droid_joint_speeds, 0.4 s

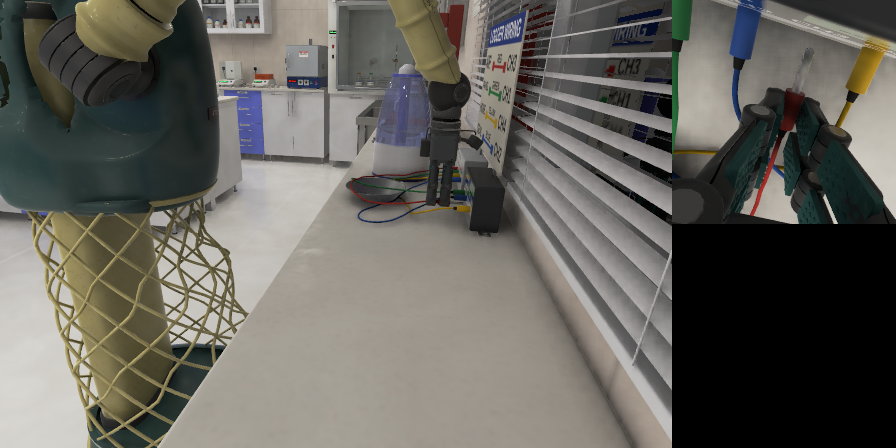R joints 133 -2 16 102 -19 -34 34, 739 -66 951, 0 -1 -100, -10 -99 1, 12. Torso joints 686. Base. Camera 591 -979 1243, -9 92 -38, 100 10 1

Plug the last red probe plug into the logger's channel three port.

[-0.04, 0.01, 0.00, -0.10, 0.00, -0.06, -0.03, 1.00, 0.000, 0.000, 0.000, 0.000]
